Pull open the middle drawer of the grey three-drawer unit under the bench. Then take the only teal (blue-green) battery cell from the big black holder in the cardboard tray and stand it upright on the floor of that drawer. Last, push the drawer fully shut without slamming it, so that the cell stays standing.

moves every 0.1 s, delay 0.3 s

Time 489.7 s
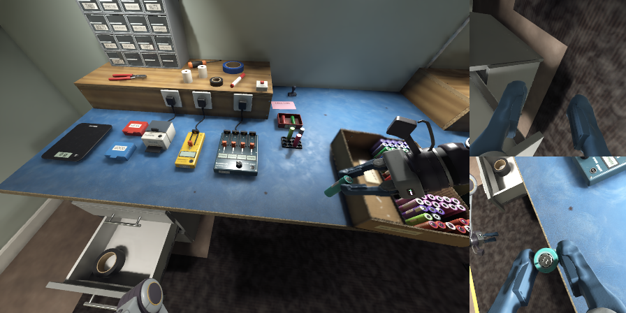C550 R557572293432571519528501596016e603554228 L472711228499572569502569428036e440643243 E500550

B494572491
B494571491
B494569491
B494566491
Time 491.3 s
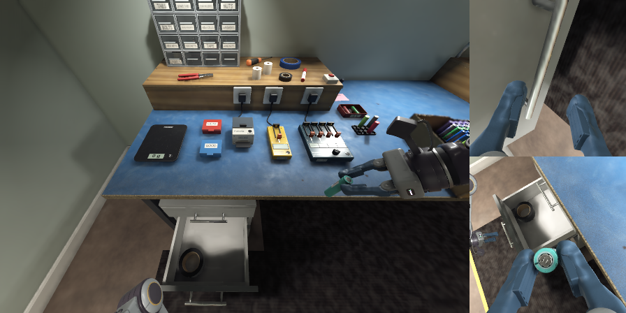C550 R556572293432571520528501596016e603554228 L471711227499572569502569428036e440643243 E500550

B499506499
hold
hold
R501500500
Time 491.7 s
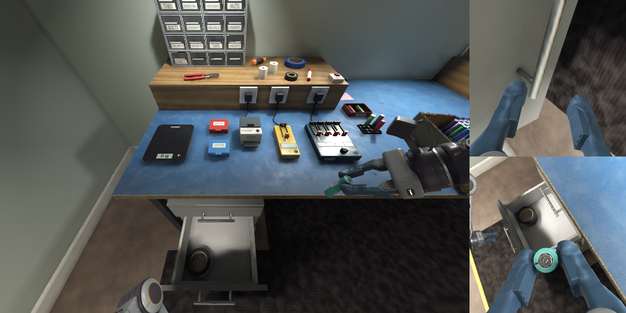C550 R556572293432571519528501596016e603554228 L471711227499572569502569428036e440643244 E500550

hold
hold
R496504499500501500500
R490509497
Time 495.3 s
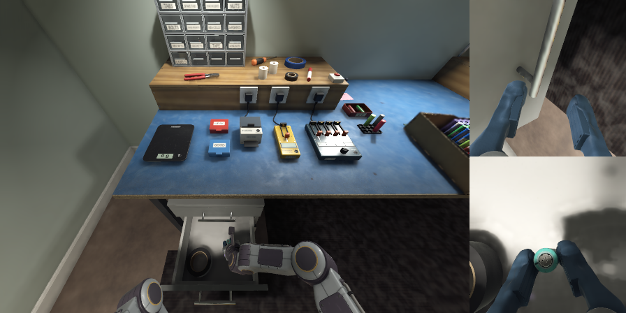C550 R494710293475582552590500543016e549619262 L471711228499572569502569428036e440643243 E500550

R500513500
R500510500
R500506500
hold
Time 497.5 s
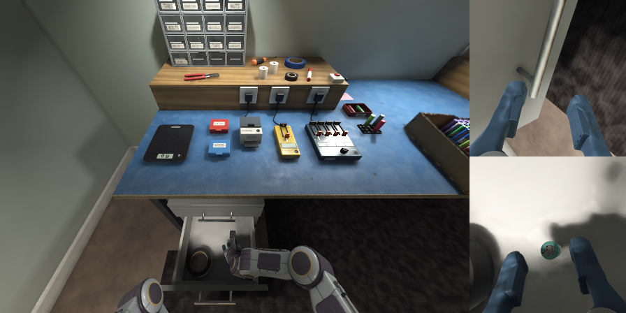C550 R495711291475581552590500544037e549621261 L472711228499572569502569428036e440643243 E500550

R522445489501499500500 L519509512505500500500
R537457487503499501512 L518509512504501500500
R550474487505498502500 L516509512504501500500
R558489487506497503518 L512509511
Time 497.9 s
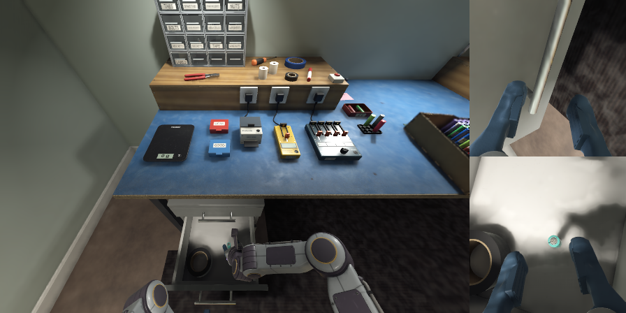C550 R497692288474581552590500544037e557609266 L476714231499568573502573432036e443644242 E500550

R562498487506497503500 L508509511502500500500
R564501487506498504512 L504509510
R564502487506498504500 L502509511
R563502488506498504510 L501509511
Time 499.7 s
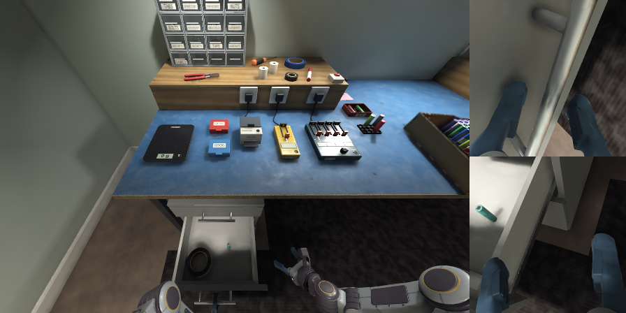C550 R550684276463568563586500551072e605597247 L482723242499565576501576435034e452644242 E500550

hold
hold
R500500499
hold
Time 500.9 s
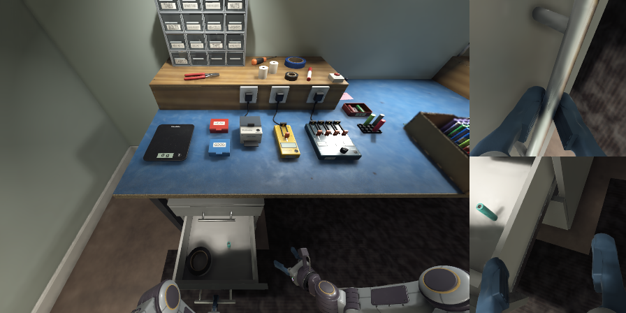C550 R550684276463568563586500551072e605597248 L482723244499565576501576435005e452644243 E500550

L500500551
L499500551
L499500551
L499500551
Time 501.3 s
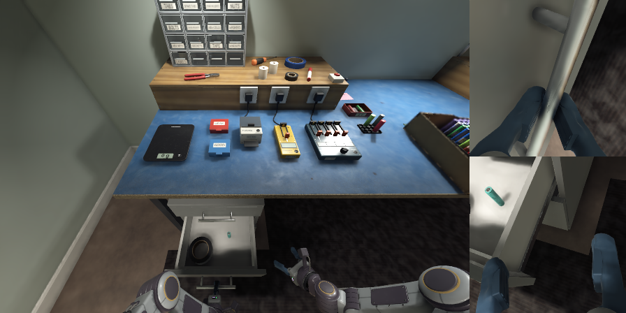C550 R550684276463568563586500551072e605597247 L482723257499565576501576435005e452639248 E500550

L499500552e507487510
L499499552
L499499552
L499499550
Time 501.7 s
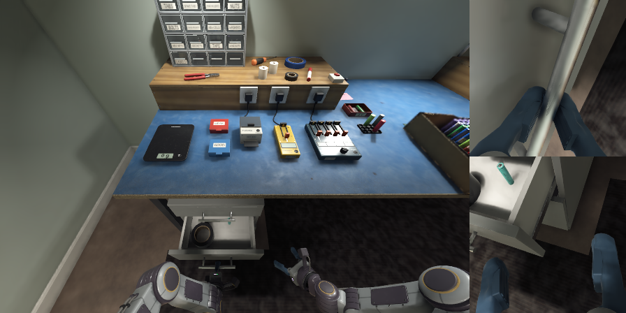C550 R550684276463568563586500551072e605598247 L482723275499565576501576435004e452634253 E500550

L498498548
L498498543
L498498537
L498497528
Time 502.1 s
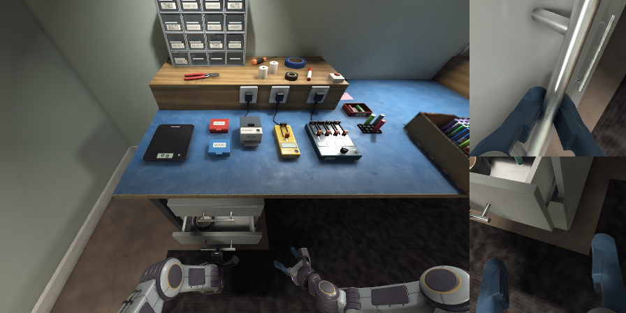C550 R550684276463568563586500551072e605597247 L482724293499565576501576435003e455630255 E500550

L498497519
L498497513
L498497511
L498497511
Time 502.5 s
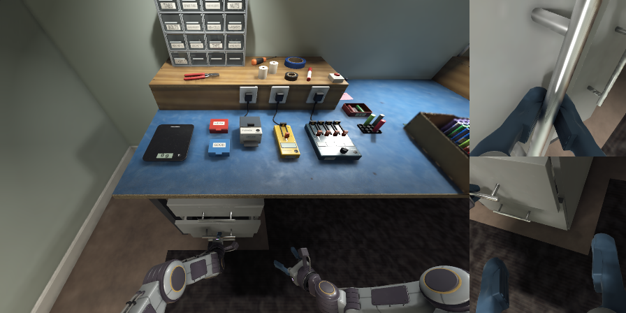C550 R550683276463568563586500551072e605597247 L482724306499565576501576435002e457631254 E500550

L498497512
L498497511
L498497510
L498497508
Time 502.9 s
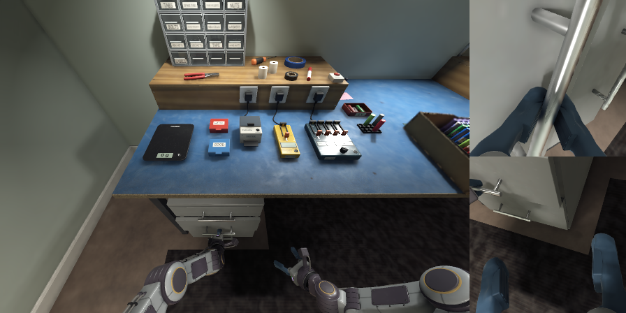C550 R550683276463568563586500551072e605597247 L482724309499565576501576435002e458632254 E500550

L498497505
L498497501
L498497504
L498497505
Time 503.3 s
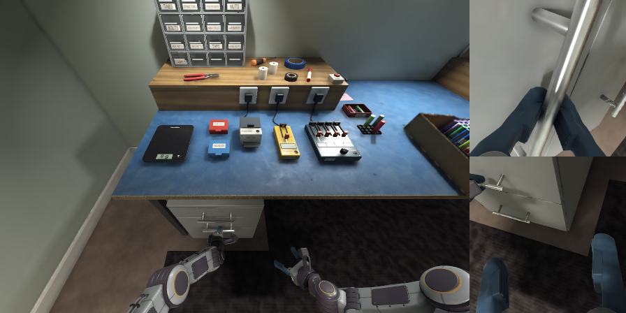C550 R550683277463568563586500551072e605597247 L481724313499565576501576435002e459633252 E500550

hold
hold
hold
hold
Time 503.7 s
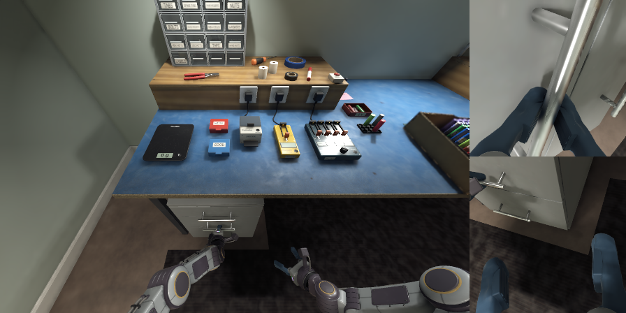C550 R550684276463568563586500551072e605597247 L482724314499565576501576435002e459634252 E500550

L498497501501500500530
L498497498
L498498497
hold
hold
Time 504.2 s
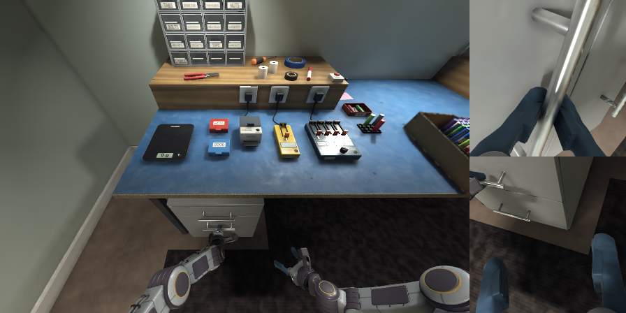C550 R550684276463568563586500551072e605597247 L482724314499565576501576435003e459634252 E500550

L501500498
L500496495
L500490490
L499483481
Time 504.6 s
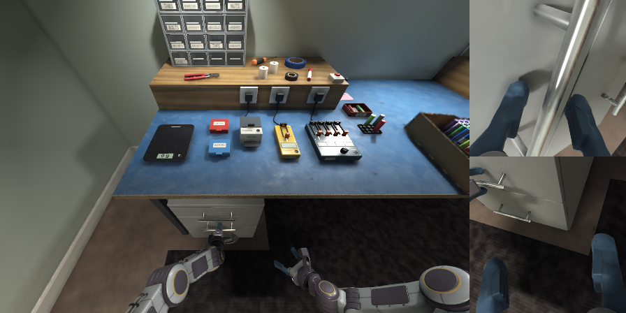C550 R550684276463568563586500551072e605597247 L481723313499565576501576436036e458633253 E500550

L500477473500500500517
L500471465e486472518
L501467460500499500531e484476514
L501465458e481481510
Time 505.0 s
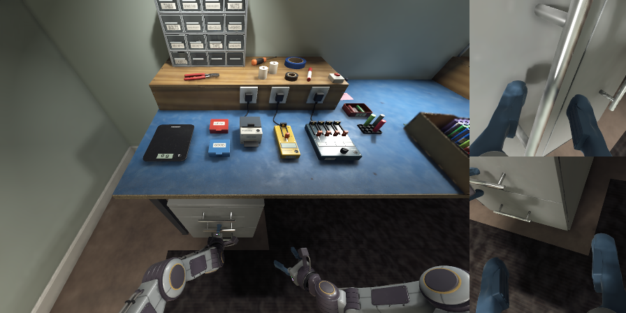C550 R550684276462568563586500551072e605597247 L481720309499564576501576436036e456628256 E500550

L501465460500500500523
L501472469
L501480479
L501490490
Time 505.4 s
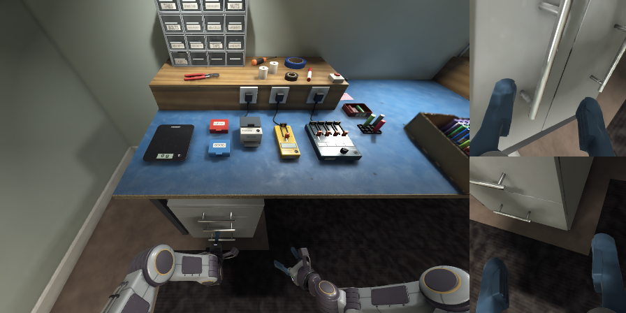C550 R550684276462568563586500551072e605597247 L481709295499565576501576435057e450619262 E500550

L501496496
hold
hold
hold
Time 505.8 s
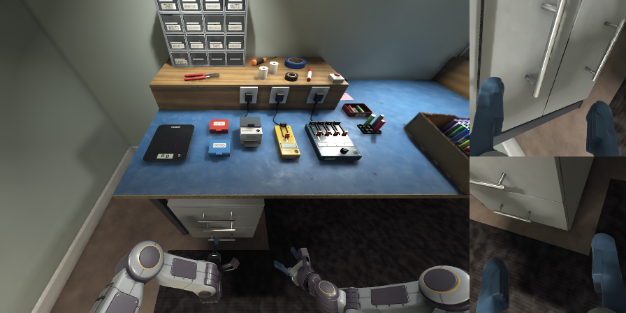C550 R550684276462568563586500551072e605598247 L482701286499565576501576435072e443618262 E500550

hold
hold
hold
hold
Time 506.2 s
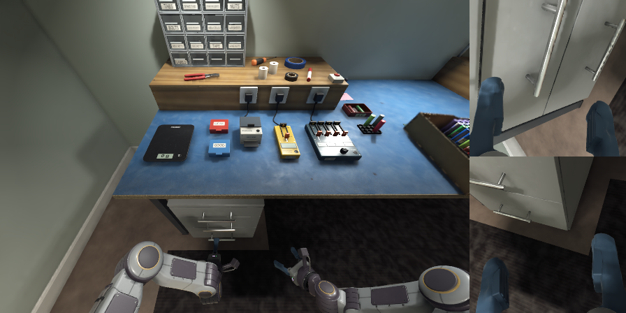C550 R550684276463568563586500551072e605597247 L482701286499565576501576435072e443619262 E500550

hold
hold
hold
hold
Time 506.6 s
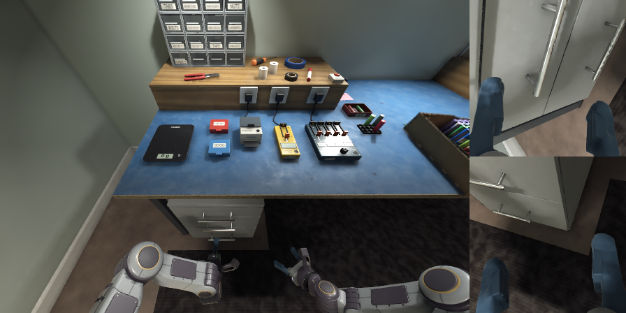C550 R550684276463568563586500551072e605597247 L482701286499565576501576435072e443619262 E500550

done
